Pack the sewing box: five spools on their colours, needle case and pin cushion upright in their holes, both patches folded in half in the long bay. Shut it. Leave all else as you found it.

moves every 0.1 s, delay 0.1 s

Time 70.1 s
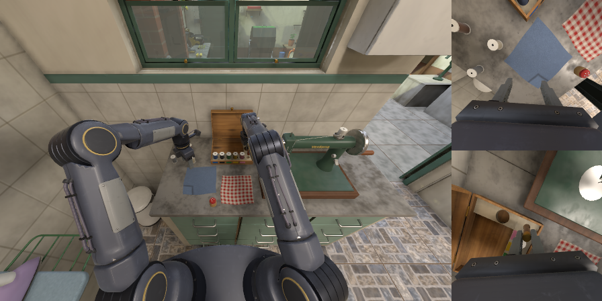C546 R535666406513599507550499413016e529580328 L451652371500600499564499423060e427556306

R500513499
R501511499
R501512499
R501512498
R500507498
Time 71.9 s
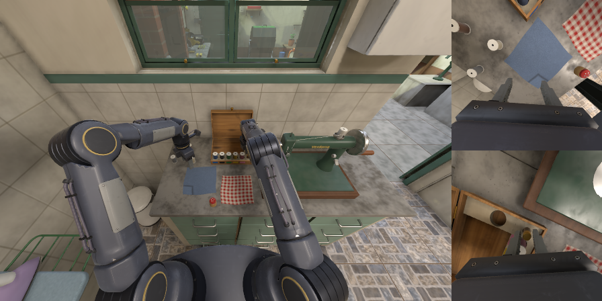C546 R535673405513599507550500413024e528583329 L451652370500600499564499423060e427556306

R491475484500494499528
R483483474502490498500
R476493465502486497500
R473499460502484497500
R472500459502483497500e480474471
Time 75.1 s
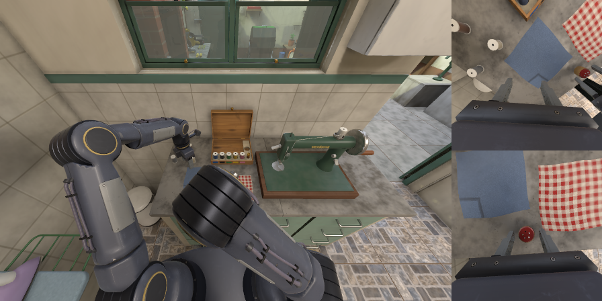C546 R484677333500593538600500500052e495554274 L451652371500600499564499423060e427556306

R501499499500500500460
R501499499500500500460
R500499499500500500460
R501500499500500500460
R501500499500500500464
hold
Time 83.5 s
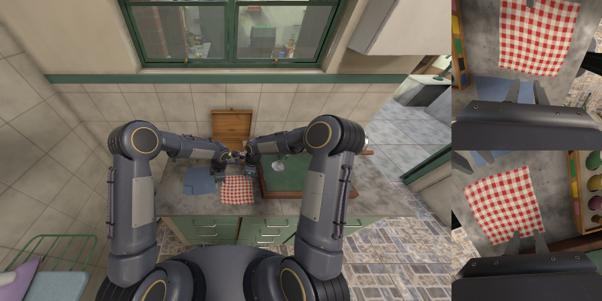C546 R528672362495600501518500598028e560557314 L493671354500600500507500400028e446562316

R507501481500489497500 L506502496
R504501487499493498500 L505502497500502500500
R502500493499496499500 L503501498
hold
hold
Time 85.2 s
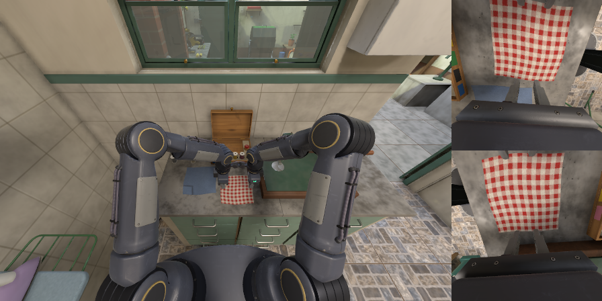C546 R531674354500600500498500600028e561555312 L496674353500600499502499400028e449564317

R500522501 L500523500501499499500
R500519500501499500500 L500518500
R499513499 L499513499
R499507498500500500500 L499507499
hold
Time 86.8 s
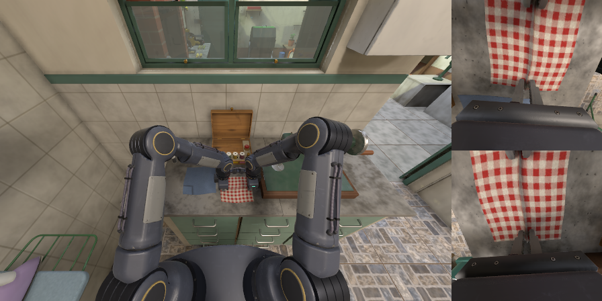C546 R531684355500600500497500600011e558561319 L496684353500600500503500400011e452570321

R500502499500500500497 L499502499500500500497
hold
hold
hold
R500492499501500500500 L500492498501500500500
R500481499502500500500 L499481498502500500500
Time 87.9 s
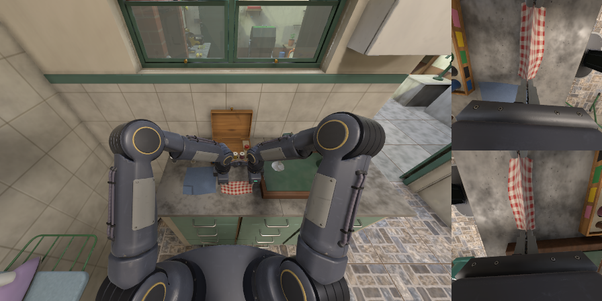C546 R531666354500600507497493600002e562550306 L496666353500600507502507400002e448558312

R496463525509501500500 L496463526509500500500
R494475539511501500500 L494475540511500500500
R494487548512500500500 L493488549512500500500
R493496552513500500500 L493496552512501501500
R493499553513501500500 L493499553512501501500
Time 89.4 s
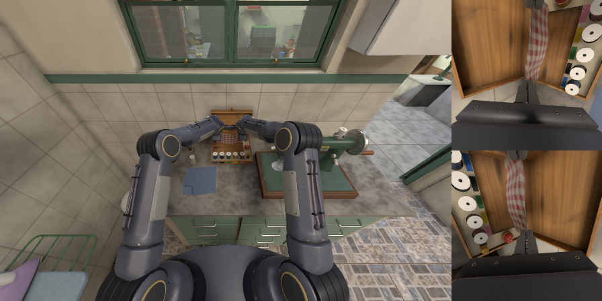C546 R521650428500578563500437578002e546569324 L486651428500578563500563422002e454577325

R499528522502500500500 L500528521
R500531513499500500500 L500531512499500500500
R500530500495500500500 L501530500495500500500
R500527488492500500500 L500527489491500500500
R500523482490500500500 L499522482490500500500
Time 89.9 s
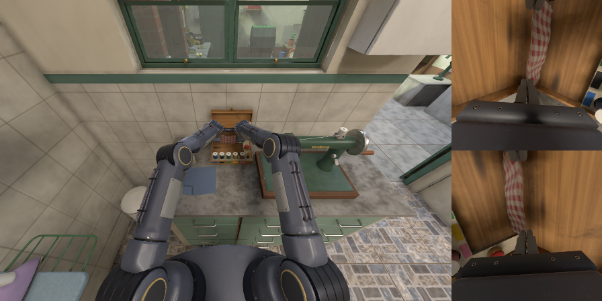C547 R520665438500577564500436577002e543586333 L486665438500577563500563423002e457596331

R500522479489500500500 L500522479489500500500
R500520478489500500500 L500519478490500500500
R500518476489500500500 L500518476490500500500
R499514478490500500500 L500514478490500500500
R500511483492500500500 L499511482492500500500
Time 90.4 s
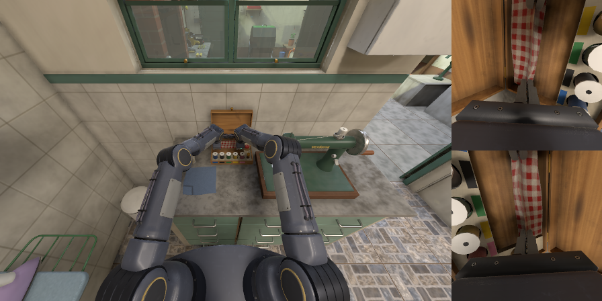C547 R521677428500588548500452588002e545589334 L486677428500588548500548412002e456598332

R500506490 L499506490496500500500
R500501496
hold
hold
R500499499500500500514 L500499498500500500514
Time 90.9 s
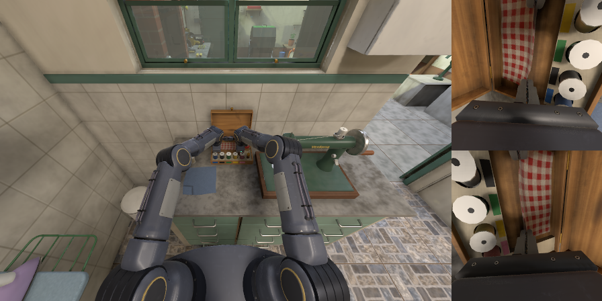C547 R521680424500591541500459591002e546590334 L486680424500591541500541409002e455599332

hold
L500499499
hold
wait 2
R500498498 L500498497e497503501
R500493494 L500492493
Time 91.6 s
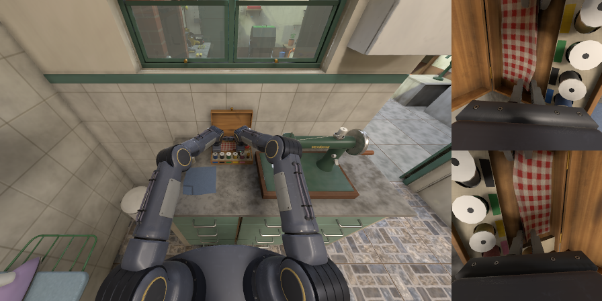C547 R521680424500591541500459591016e546590334 L486680424500591541500541409016e455599332

R500485490499501500500 L499484490
R500473491 L499472490
R499466493499500500540 L497465492499500500540
R492471488498499500540 L491470487497500500540
R485483480496499500540 L484484478495499500540
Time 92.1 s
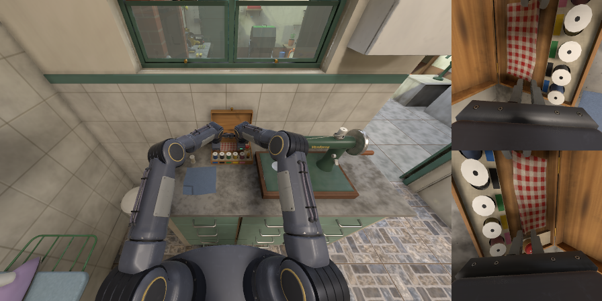C546 R521670421500592540500460592016e547582331 L485670420500591541500541409016e452589330

R477495470493499500539 L475496468493498500539
R471502462491499500500 L470502460491498500500
R469505458490498500500 L467505456491499500500
R469506457490498500500 L467506456491499500500
R469506457490498499500 L467506456490498500500
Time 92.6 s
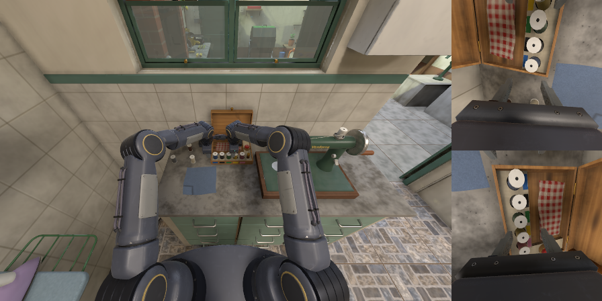C546 R508667404499596528498472596060e543574327 L472667403500596528502528404060e439576324

R469506458491498499500 L468506456490498500500
R468506457490498500500 L467506455490498499500
R469505457490499500500 L467506456490498499500
R471505460491499500500 L469505458490498500500
R474505464492498500500 L473504462491499500500
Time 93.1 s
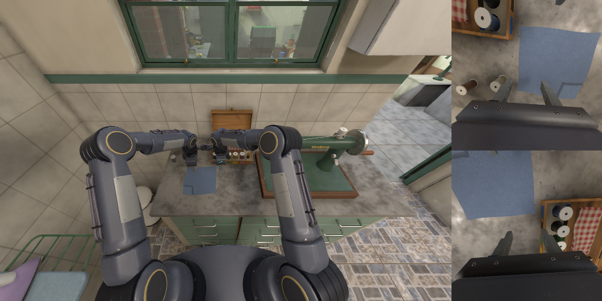C546 R491671382500599510495490599060e536571325 L454671379500599511506511401060e425568315

R481504473494498500500 L480503470493499500500
R487502481495499500500 L486502480495499500500
R495500491 L494501490
R499499497 L499500497
hold
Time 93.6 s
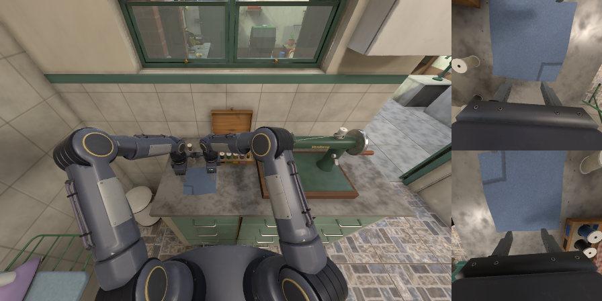C546 R482673369500600500493500600060e531572324 L444673366500600500508500400060e418565310

hold
L501499499
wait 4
L502499499
hold
hold
hold
R501509499 L501508501
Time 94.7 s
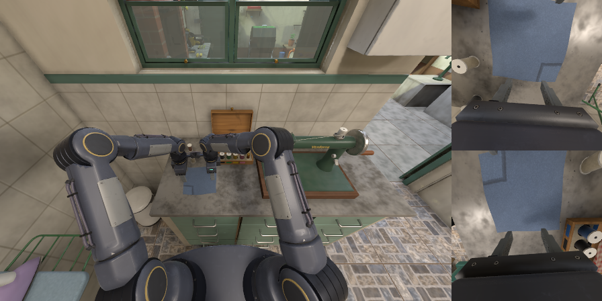C546 R481672369500600500492500600060e531572324 L445673366500600500508500400060e418565310

R502518500500501499500 L501517502500501500500e498514510
R502523501 L501522502
R501521501 L501521501
R502518499 L501518500
R502513499 L501513499
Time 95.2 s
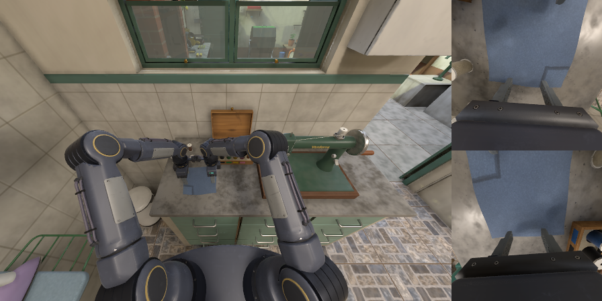C546 R482681369501600499493501600060e529577326 L445681367500600500507500400060e418570315

R501507499 L500506499
hold
R501502499500500500500 L500502499500500500500
hold
R501502498500500500494 L500502498500500500494
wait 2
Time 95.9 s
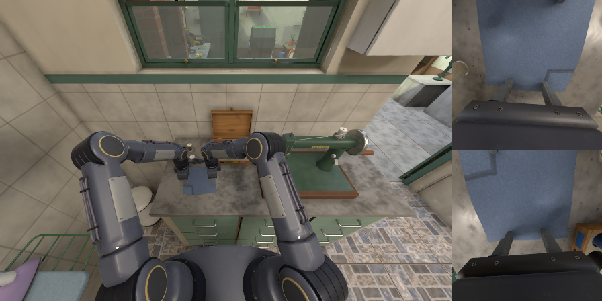C546 R482685370500600500493500600060e528579327 L445685367500600500507500400060e418572316

hold
R501502499500500500494 L501502499500500500494
hold
R500502499500500500494 L500502499500500500494
hold
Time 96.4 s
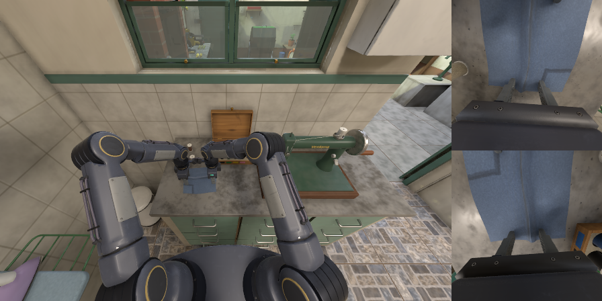C546 R482685370501600500493500600050e528579327 L445685367500600500507500400048e418572317

R501502498500500500494 L500502498500500500494
hold
R501502499500500500494 L500502498500500500494
hold
R501502499500500500494 L501502499500500500494
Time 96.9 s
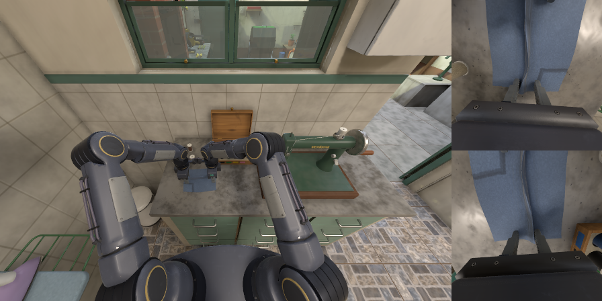C546 R482685370501600500493500600033e528579327 L445685367500600500507500400031e418572316

hold
R501502498500500500494 L500502499500500500494
hold
R501502499500500500494 L500502498500500500494
hold
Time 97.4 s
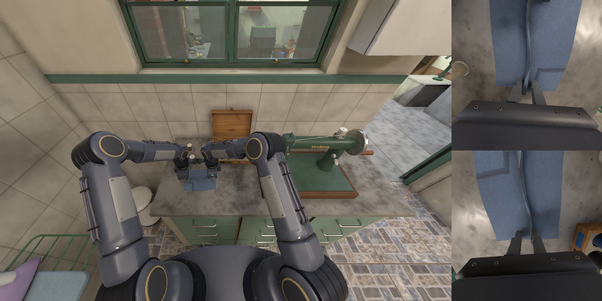C546 R482685370501600500493500600021e528579327 L445685368500600500507500400019e418572316

R501502499500500500495 L500502498500500500496
hold
R501502498500500500497 L500502499500500500497
hold
R501502499500500500497
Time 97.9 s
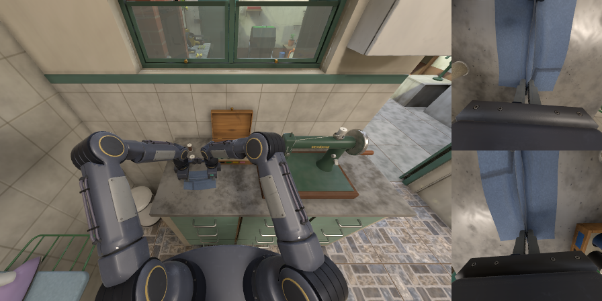C546 R482685370501600500493500600005e528579327 L445685368500600501506501400005e418572316

hold
L500502498500500500497
hold
hold
R501492499501500500504 L500492498
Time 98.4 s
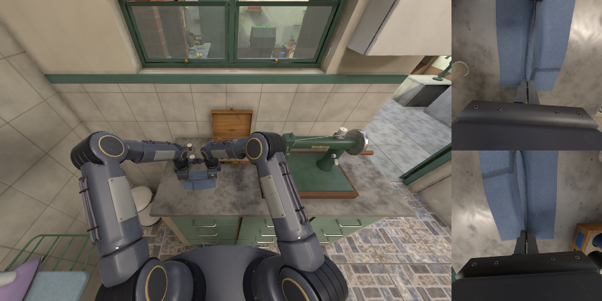C546 R482685370501600500493500600002e528579327 L445684367500600501506501400002e418572316

R501481499502501500500 L500481499501500500500
R500466498503501501500 L501466499503500500504
R501455498504500501500 L501455499505500501500
R503451500505500500500 L502451501506501501500
R505451505507501500500 L505451506506501500500
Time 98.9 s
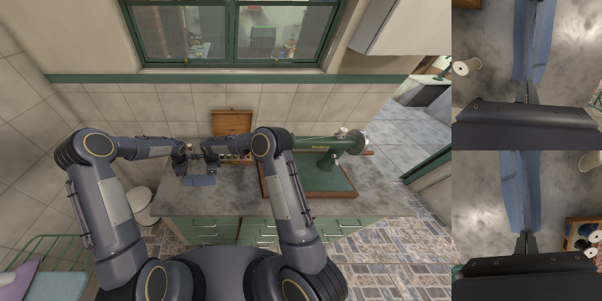C546 R482672369500600505494495600002e531570322 L445672367500600505506505400002e418564309

R512460516509501500500 L512459517508501500500
R519469528511501500500 L519468529511501501500
R526481538513501501500 L526481539513501501500
R530492542513501501500 L529493544514501501500
R530499543513501500500 L530499545514501501500
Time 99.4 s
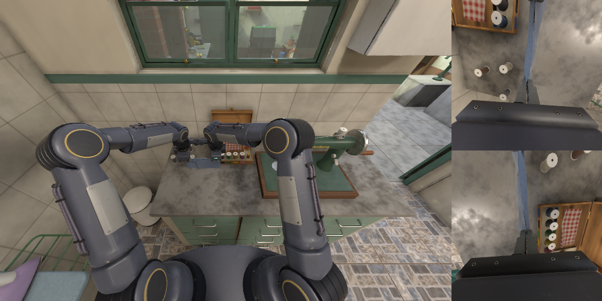C546 R489653381499597522496478597002e537559316 L452652380499598522504522403002e422557305

R530500544514501500500 L530500545514501500500
R530500544514501500500 L530500546514501500500
R531499545514501501500 L530500546514501500500
R530500544514501501500 L530500545514501501500
R530500544514502500500 L530500546514501501500
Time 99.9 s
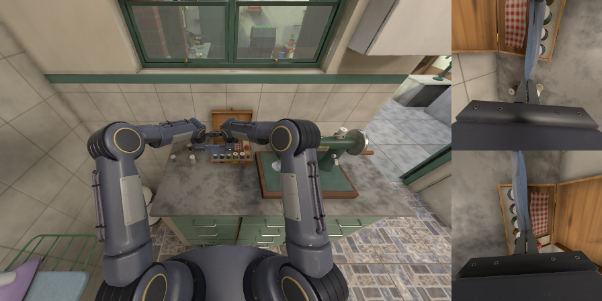C546 R505653405499589545498455589002e542563319 L468652404499589545502545411002e436564316

R530500543514502500500 L529500546514501500500
R527501542513501500500 L527502544514502500500
R521508537510501500500 L522510538511501500500
R515517531507501500500 L515518532507500500500
R507526524503500500500 L507527525
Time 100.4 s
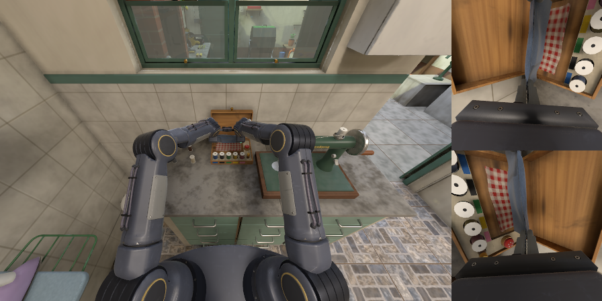C546 R520654429500577564500436577002e544572326 L483654428500577564500564423002e451578326

R502530515499500500500 L501531517500501500500
R500528502495500500500 L499529503495501500500
R499523491492500500500 L498525491491500500500
R500519485490500500500 L500520485490500500500
R500517483489500500500 L500518483489500500500
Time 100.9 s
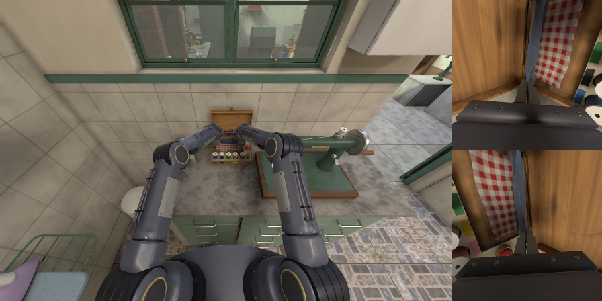C547 R522669434500579561500439579002e545585332 L485669434500580561500561420002e455594331

R500517481489500500500 L499515482489500500500
R499514481489500500500 L499514480489500500500
R500510482491500500500 L499511482491500500500
R500508485493500500500 L500509485493500500500
R500504491496500500500 L500504491496500500500
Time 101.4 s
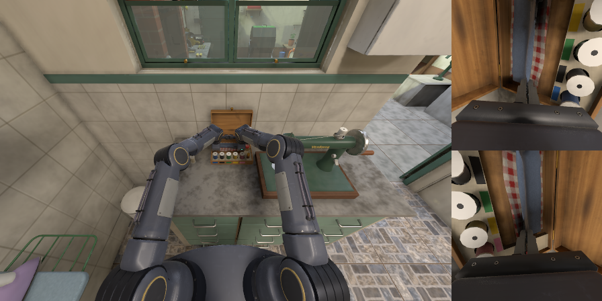C547 R522677425500590544500456590002e547589334 L485677426500590544500544410002e454598332

L499501496
L499499498
hold
R500499499500500500514 L500499499500500500514
L500499499
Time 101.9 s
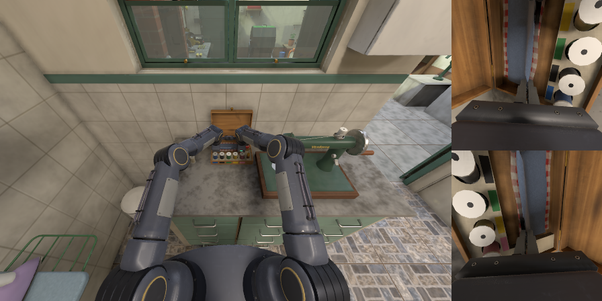C547 R522679424500591541500459591002e548589334 L485679424500591541500541409002e454598332

hold
hold
hold
hold
R499498498 L499498498
R499492494 L499495496
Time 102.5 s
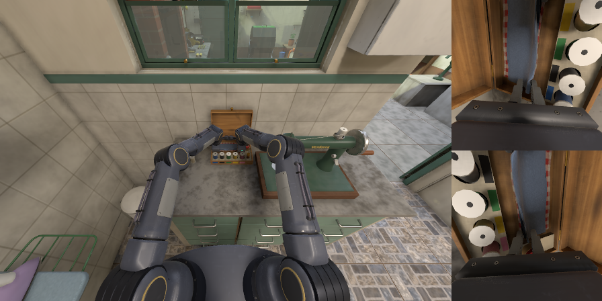C547 R522679424500591541500459591016e548589334 L485679424500591541500541409016e454599332

R499484490 L499492493e494494499
R500471492 L499488492500499500500
R499463496499501501522 L498486493
R498467500498505503500 L499482495
R497475503498508505500 L499478496
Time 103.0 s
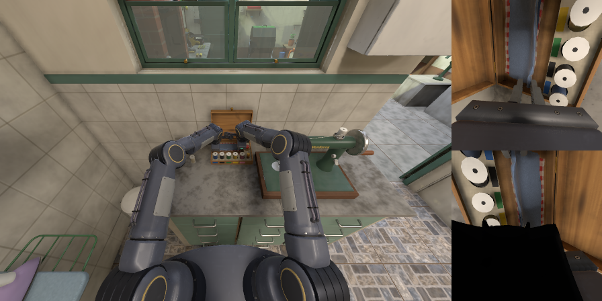C546 R522668421500591541501459591016e549581331 L484674421500591541501541409016e451594331

R495481504498511508500 L498478494499499500500
R495484505498513510500 L496480492498497500500
R495486506498514511500 L493484489498496500500
R494486507499514511500 L491489485497495500540
R494485507500514511500 L488491482496493500540
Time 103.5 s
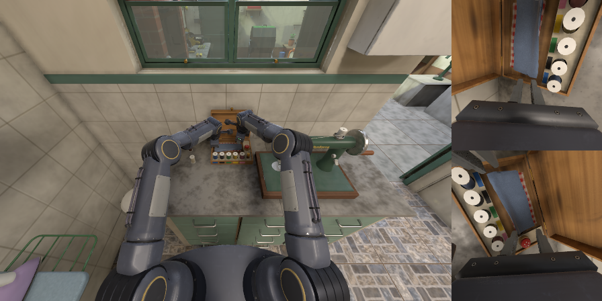C546 R519658424494593537526465590038e549581331 L483664418498592539504539408016e449586329

R495485507500514511500 L487492480495493499540
R495485507500514511500 L485493479495492499540
R494485507501514511500 L485494478495491499537
R494485508503514511500 L485495477495491499500
R494484508503514512500 L485495476495492499500
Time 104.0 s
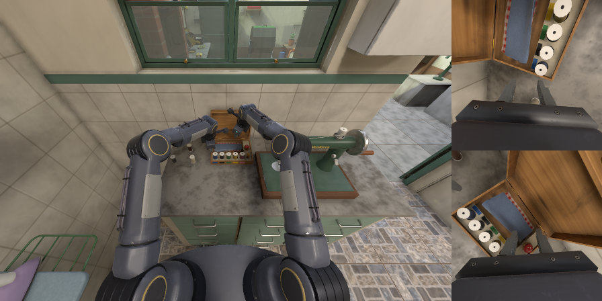C547 R516650429485590540555474579038e549582331 L476660408495595530518531407052e444577325

R494484508504514511500 L485495477494492499500
R495483509505514511500 L485494477494491499500
R495483509505514511500 L485494476495491499500
R495483508506514510500 L486495476495491498500
R495483509507514509500 L485495477495491498500
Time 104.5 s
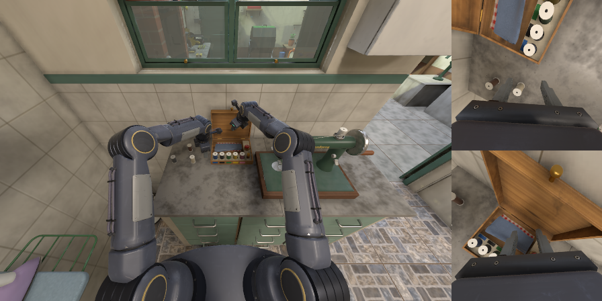C546 R513642434479583551579483560038e550579330 L467658396493598520533521408060e438569320

R495483509507513509500 L486494477495492498500
R496483509508513509500 L486494477495492498500e485494492
R496481510509514509500 L486495477495491497500
R497482510509514508500 L486495478495491497500
R497482510510513506500 L487494479496492498500
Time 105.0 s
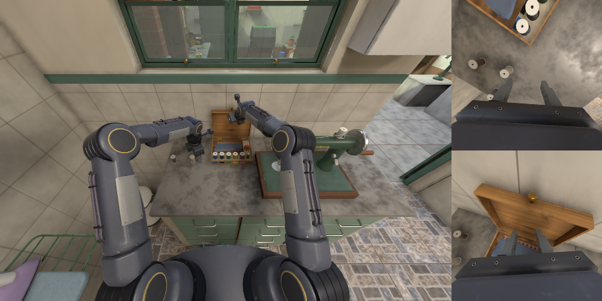C546 R511632440481571568593492535038e546573327 L460655384495599510549511414060e430564314

R497482510511514506500 L488495479496492498500
R497482509511514506500 L488495480496493497500
R497482509511513504500 L490496483497494498500
R498483508510511503500 L493497487497495498500
R499486506508509503500 L495497490498496499500
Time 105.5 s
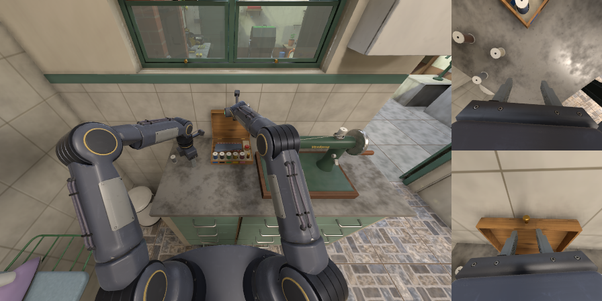C546 R509623446493555583600498510038e532570323 L453653373498600503561503421060e425559308

R500491503506506502500 L495497491498497499500
R500495501503503500500
L500499497
R501499499
hold
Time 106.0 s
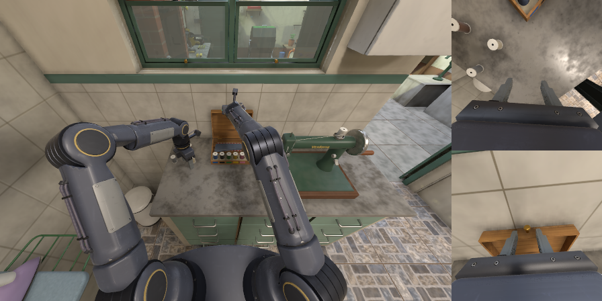C546 R509619448500547588600500500038e524572322 L451652370500600500564500424060e423558306

hold
hold
R502507496497500500500
R503516492493500500500
R505527488489500501500
R506536485485500501500
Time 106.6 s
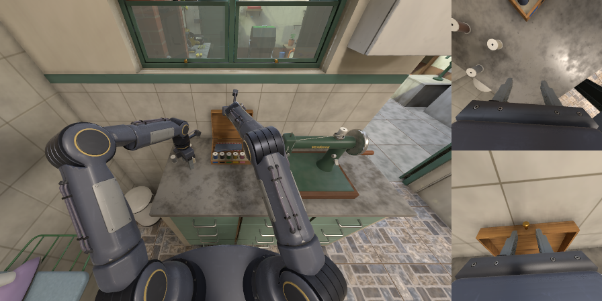C546 R509622447500551586600499500038e525572322 L451652370500600500564500423060e423558306

R507542483482500500500
R507544482481500500500
R507544481481500500500
R507543480481500500500
R507543480481500500500
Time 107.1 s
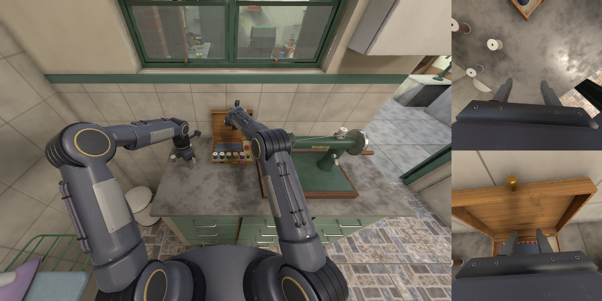C546 R512645438500576565600500500038e532577327 L451652370500600500564500423060e423558306

R507543481482500501500
R506541484485500501500
R504540488487500500500
R503538493491500500500
R501533496495500500500
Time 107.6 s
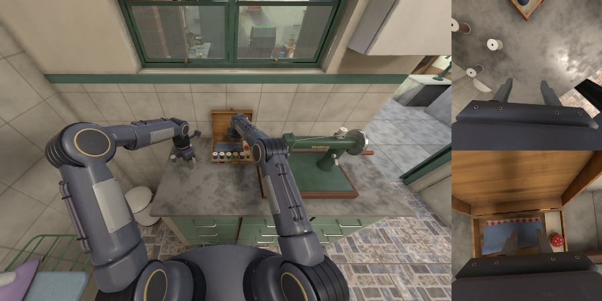C546 R515668430500592539600500500038e535592334 L451652370500600500564500423060e423558306

R501521492
R501512486
R501504483500500500500
R500502482
R500500483
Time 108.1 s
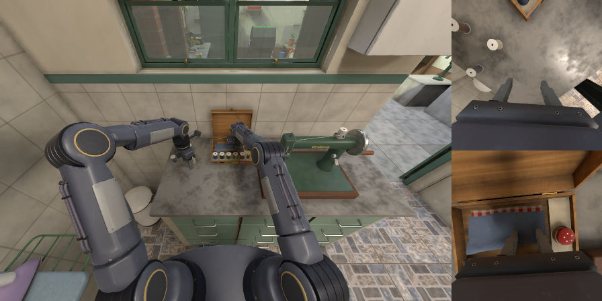C546 R516679425500594534600500500038e535594334 L451652370500600500564500423060e423558306

R500499485
R500496489501500500500
R500490493
R500478497503500500500e505485495
R501468500504500500500e505481493
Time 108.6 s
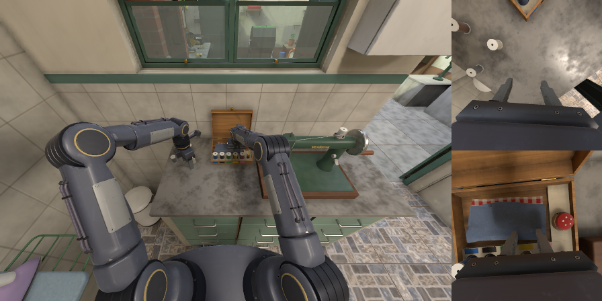C546 R516678419500594535600500500038e535585331 L451652370500600500564500423060e423558306

R501469501504500500500
R500477500503500500500
R500487500
hold
hold
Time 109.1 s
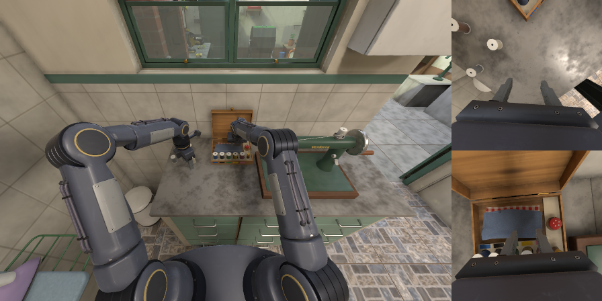C546 R515665420500591541600500500038e537577328 L451652370500600500564500423060e423558306

R501500499
hold
hold
R500491504504500500500
R498482510508500500500
R496470517512500500500
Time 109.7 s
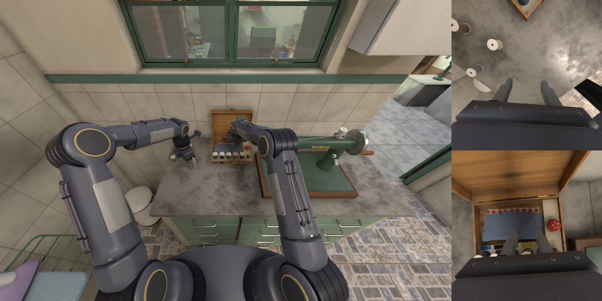C546 R515663421500590544600500500038e537576327 L451652370500600500564500423060e423558306

R494462523515500500500
R494455527518500500500
R494453527519500500500
R494453526519500500500
R494454526519500500500
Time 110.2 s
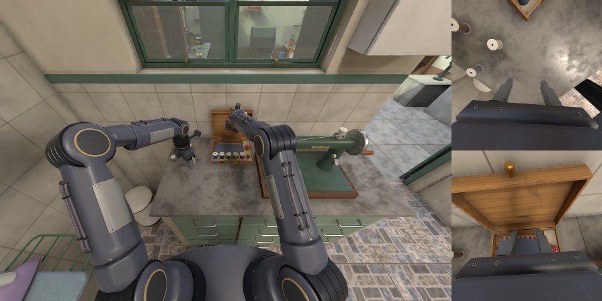C546 R512641435500573569600500500038e532571324 L451652370500600500564500423060e423558306

R494454526519500500500
R495458524518500500500
R496468517514500500500
R497478511509500500500
R499488505505500500500
